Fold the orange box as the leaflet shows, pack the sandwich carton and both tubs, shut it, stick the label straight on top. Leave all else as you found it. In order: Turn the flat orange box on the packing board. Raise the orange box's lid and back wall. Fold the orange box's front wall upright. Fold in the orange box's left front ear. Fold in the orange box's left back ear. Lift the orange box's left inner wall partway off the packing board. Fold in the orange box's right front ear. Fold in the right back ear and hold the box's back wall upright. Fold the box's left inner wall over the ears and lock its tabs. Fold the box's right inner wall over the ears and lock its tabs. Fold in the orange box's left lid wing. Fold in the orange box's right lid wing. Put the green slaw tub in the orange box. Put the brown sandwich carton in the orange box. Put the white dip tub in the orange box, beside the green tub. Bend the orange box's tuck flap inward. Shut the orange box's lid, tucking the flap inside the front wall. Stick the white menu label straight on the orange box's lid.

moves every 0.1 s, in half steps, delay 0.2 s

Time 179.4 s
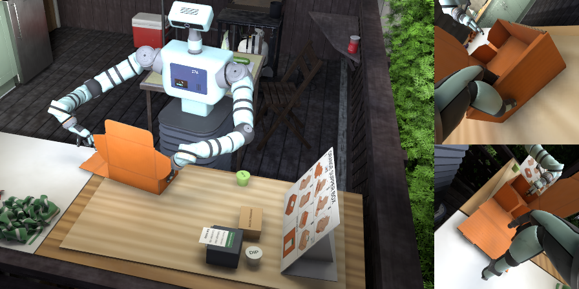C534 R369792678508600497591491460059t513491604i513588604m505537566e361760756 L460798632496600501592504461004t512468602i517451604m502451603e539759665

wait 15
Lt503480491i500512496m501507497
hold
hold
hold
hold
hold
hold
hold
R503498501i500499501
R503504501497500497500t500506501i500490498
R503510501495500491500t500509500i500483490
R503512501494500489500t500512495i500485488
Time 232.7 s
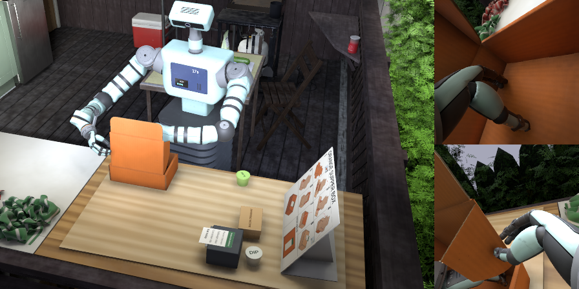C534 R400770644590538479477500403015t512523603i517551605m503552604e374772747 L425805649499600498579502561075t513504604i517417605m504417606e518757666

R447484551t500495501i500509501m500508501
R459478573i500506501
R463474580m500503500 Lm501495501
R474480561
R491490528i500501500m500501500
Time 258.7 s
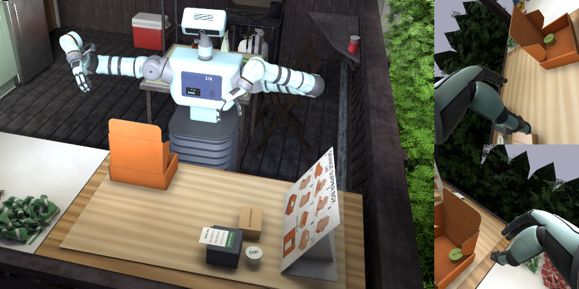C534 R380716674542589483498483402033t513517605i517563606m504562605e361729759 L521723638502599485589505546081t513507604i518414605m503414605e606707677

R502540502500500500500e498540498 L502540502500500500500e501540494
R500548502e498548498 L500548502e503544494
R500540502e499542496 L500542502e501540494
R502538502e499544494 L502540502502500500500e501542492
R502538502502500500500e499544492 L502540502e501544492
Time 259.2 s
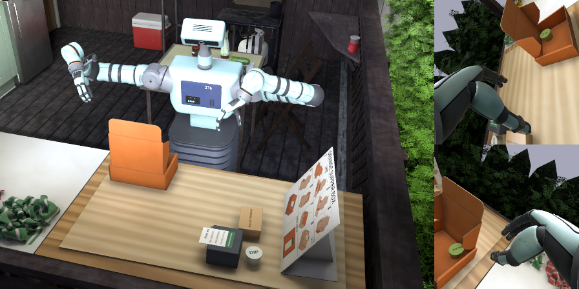C534 R380729673542589483497483401033t513517605i517563606m504562605e361741760 L521736638502599486589505546081t513507604i518414605m503414605e607719675

R502538502e497544492 L502538500e501544492
R502542502e497550492 L502542500e501546490
R502538502e497550492 L502540502e501544490
R502534502e499544492 L503534504e501540492
R502532502e499542492 L503532504e501538492
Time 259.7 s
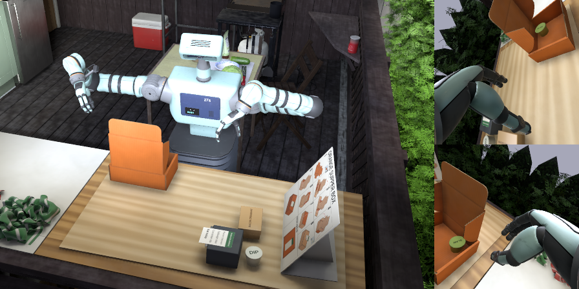C534 R380740673542589484497484401033t513517605i517563606m504562605e360751758 L521747637502599486589505546081t513507604i518414605m503414605e607729673

R502532502e499540492 L502532502e499538490
R502532502e499540492 L502532500e499538490
R502536502e497546490 L502536502e500544488
R500532502e499542492 L500534502e501540490
R503530504e499540492 L500532502e501536492
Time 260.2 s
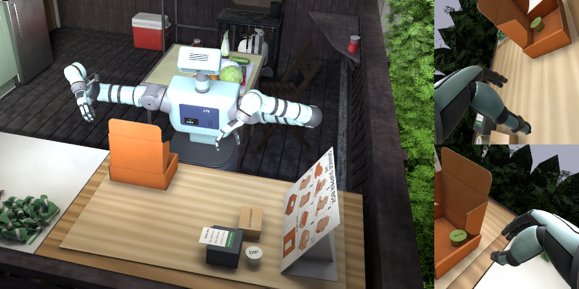C534 R380751673542589484497484401033t513517605i517563606m504562605e360766756 L521758638502599486589504546081t513507604i518414605m503414605e608742671

R503532504e499542490 L503532504e501542490
R501534504e499546490 L503534504e498544488
R503536504e499548490 L503536504e498546488
R503532504e498548488 L503534504e498548486
R503524506e496542486 L503526504e496548482
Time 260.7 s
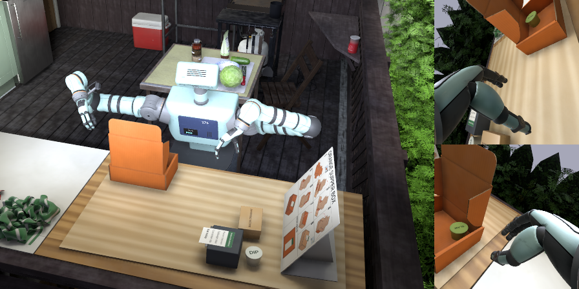C534 R380761673542589484497484401033t513517605i517563606m504562605e359779754 L521768638502599486589505546081t513507604i518414605m503414605e608753669

R503514506498500500500e499530490 L503514506498500500500e496538484
R503504506 L503504508e497520490
R503496506 L501496508
hold
hold
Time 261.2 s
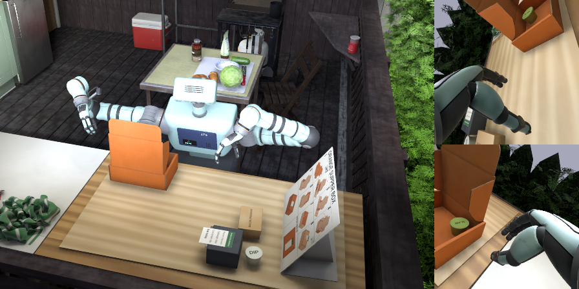C534 R380765674542589483497483402033t513517605i517563606m504562605e359786752 L522772639502599485589505546081t513507604i518414605m503414605e608760666

hold
L502500498
E490497
R503498504 E465489
E432479
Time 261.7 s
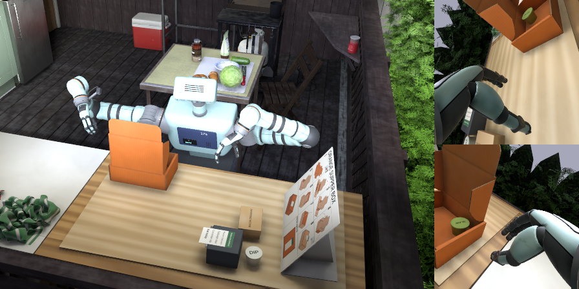C534 R380765674542589483497483402033t513517605i517563606m504562605e359786752 L522772639502599486589505546081t513507604i518414605m503414605e608760666

E402470
E384465
E383465
E401470
E434480
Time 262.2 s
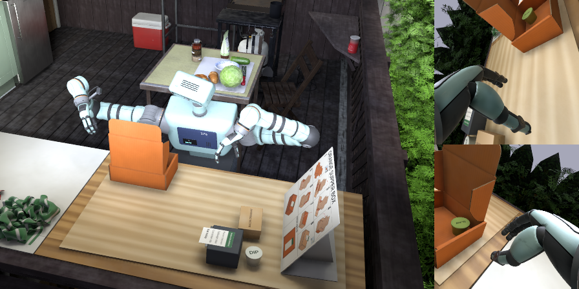C534 R380765674542589483497483402033t513517605i517563606m504562605e359786752 L522772639502599485589505546081t513507604i518414605m503414605e608760666

hold
hold
hold
hold
hold
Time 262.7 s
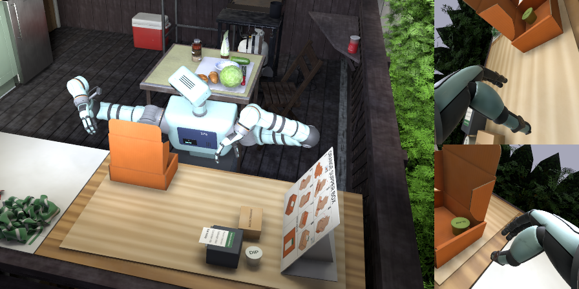C534 R380765674542589483497483402033t513517605i517563606m504562605e359786752 L522772639502599485589505546081t513507604i518414605m503414605e608760666

hold
L519506455496514499500
L535512407491526498500t500506498i500494498m500494499
L542516390490530496500t500511495i500489494m500489495
L543516389488530495500t501515492i500485491m500485492
L542514390487530494500t499515491i500485490m500487492
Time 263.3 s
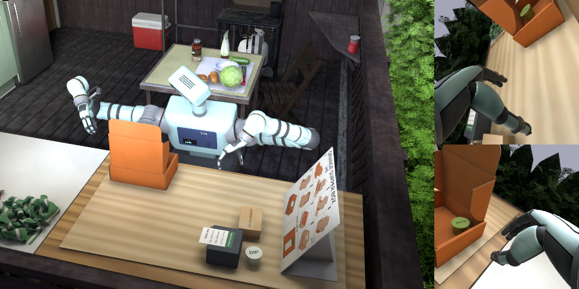C534 R380765674542589483497483402033t513517605i517563606m504562605e359786752 L526774626501598482594505534081t513510603i518411604m503410605e608763666

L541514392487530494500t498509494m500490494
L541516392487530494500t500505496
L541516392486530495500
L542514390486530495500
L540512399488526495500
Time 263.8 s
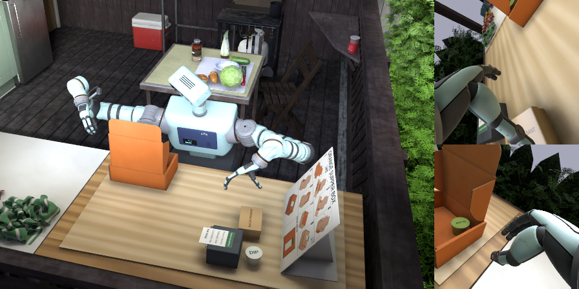C534 R381765674542589483497483402033t513517605i517563606m504562605e359786752 L537779595498596472600503505081t512527594i518394594m503394595e602773655

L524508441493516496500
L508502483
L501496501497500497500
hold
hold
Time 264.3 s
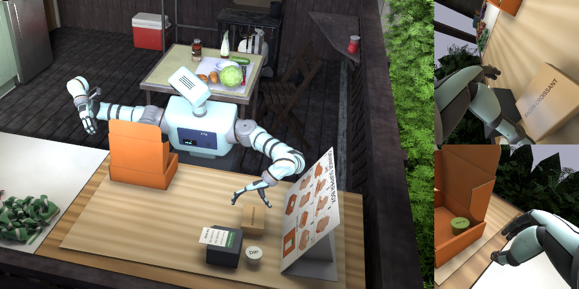C534 R381765674542589483497483402033t513517605i517563606m504562605e359786752 L543782577495594467599501488081t513527593i518394594m503394595e591776644

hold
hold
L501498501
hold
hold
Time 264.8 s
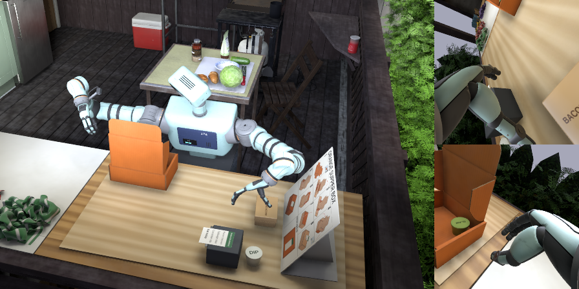C534 R381765674542589483497483402033t513517605i517563606m504562605e359786752 L543782577496594467599501489081t513527593i518394594m503394595e591776644

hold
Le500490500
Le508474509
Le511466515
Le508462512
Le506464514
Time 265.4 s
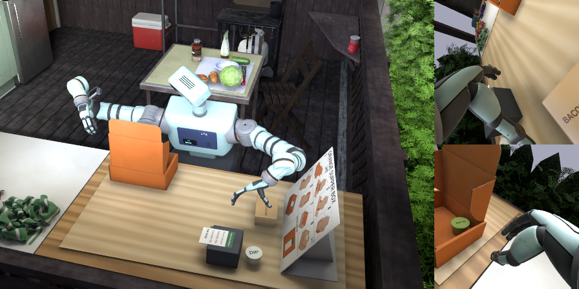C534 R381765674542589483497483401033t513517605i517563606m504562605e359786752 L543782577496594467599500489081t513527593i518394594m503394595e592773645

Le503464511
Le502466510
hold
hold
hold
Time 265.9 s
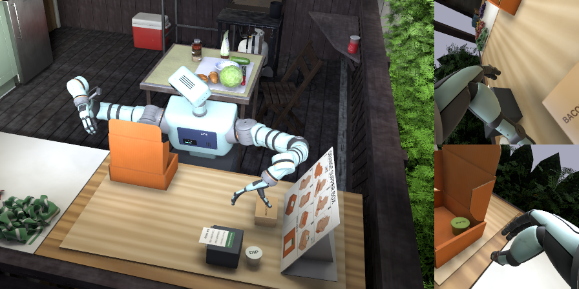C534 R380765674542589483497483401033t513517605i517563606m504562605e359786752 L543781577496594467599501489081t513527593i518394594m503394595e594763650

hold
L523500523496502496500
L545502546490504493500
L555502555490504493500
L554504554491504492500
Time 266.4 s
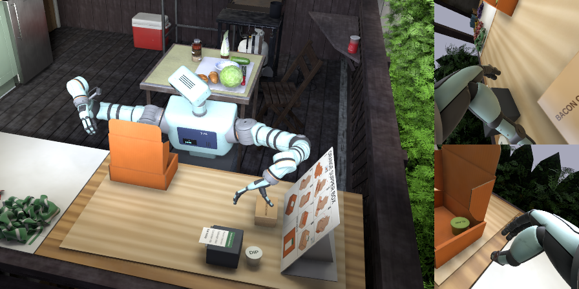C534 R380765674542589483497483401033t513517605i517563606m504562605e359786752 L548782581498593463599497487081t513527593i518394594m503394595e600763655

L552506552491504492500
L548506548491504492500
L529500531
L511498512
hold
